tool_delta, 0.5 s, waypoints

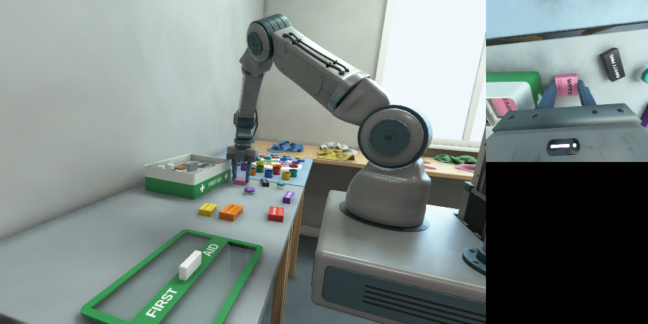R 9 275 1012, 0 100 0, 95 0 -30, 41. Base. Camera 1097, 1 20 98, 100 -6 0

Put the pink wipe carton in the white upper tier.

R499491422500500500498 B500500500
